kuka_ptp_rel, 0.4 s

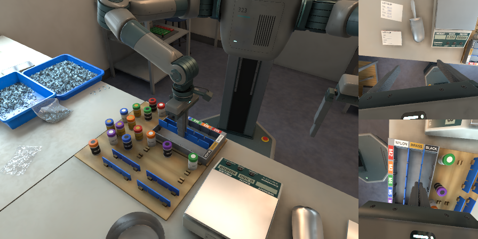R joints 99 32 -109 108 -87 74 -3, 573 -144 61, 0 -1 -100, 97 -24 0, 2. L joints 106 49 -93 98 -78 97 -130, 608 310 237, 0 0 -100, 0 -100 0, 128. Torso joints 597. Base. Camera 1166 76 689, -69 -27 -67, -36 93 0

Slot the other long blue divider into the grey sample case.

R: PTP_REL {A1 -0.98, A2 0.22, A3 -0.21, A4 0.11, A5 -1.08, A6 -0.95, A7 0.15}
R: GRIP(0.3)
